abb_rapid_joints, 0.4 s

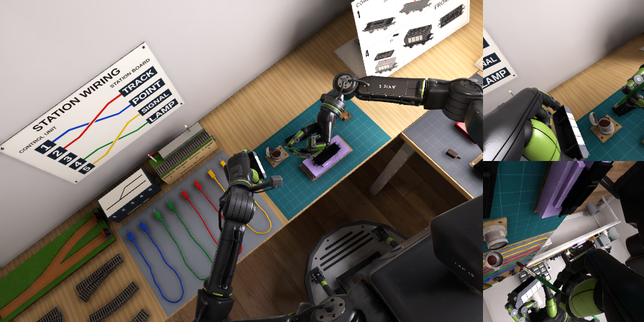R joints 56 27 -71 75 -42 69 -29, 456 51 910, 15 99 9, -85 17 -50, 2, tips 15 39 124, 24 56 125, 6 55 125, -10 43 56, -22 42 51. L joints 30 54 -37 122 43 -57 49, 475 172 895, 11 -34 -93, -98 14 -17, 57, tips 15 3 124, 15 -93 127, 7 -45 63, -10 -43 56, -22 -42 51. Torso joints 398. Base. Camera 151 237 1825, 36 -4 -93, -51 -84 -16
T_ROB_R: MoveAbsJ [56.0,27.3,-70.9,74.7,-41.5,69.2,-29.2], vmax, fine, tool0;
T_ROB_R: g_MoveTo 1.8;
T_ROB_R: Set_thumb [14.6,38.8,124.1];
T_ROB_R: Set_index [24.0,55.8,125.0];
T_ROB_R: Set_middle [5.6,55.2,125.3];
T_ROB_R: Set_ring [-10.0,43.1,55.6];
T_ROB_R: Set_little [-21.9,41.9,51.1];
T_ROB_L: MoveAbsJ [29.7,54.4,-37.4,122.2,43.4,-57.5,48.8], vmax, fine, tool0;
T_ROB_L: g_MoveTo 57.4;
T_ROB_L: Set_thumb [14.9,3.4,124.2];
T_ROB_L: Set_index [15.0,-93.3,126.5];
T_ROB_L: Set_middle [6.6,-44.7,62.9];
T_ROB_L: Set_ring [-10.2,-42.6,55.9];
T_ROB_L: Set_little [-22.1,-41.7,50.7];
Set_torso [398.2];
Set_base [0.0,0.0,0.0];

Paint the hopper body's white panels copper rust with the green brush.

T_ROB_R: MoveAbsJ [49.8,38.1,-64.4,86.0,-42.0,69.4,-45.4], vmax, fine, tool0;
T_ROB_R: g_MoveTo 0.0;
T_ROB_R: Set_thumb [15.0,49.8,120.3];
T_ROB_R: Set_index [23.0,51.0,123.2];
T_ROB_R: Set_middle [5.8,49.6,123.0];
T_ROB_R: Set_ring [-10.2,43.4,55.4];
T_ROB_R: Set_little [-21.5,41.9,51.1];
T_ROB_L: MoveAbsJ [27.0,50.0,-37.3,121.4,42.2,-51.4,49.7], vmax, fine, tool0;
T_ROB_L: g_MoveTo 42.9;
T_ROB_L: Set_thumb [15.0,-6.8,125.5];
T_ROB_L: Set_index [15.5,-83.9,128.1];
T_ROB_L: Set_middle [6.6,-44.7,62.8];
T_ROB_L: Set_ring [-10.6,-42.1,56.4];
T_ROB_L: Set_little [-21.6,-41.7,50.9];
Set_base [0.1,0.0,0.0];
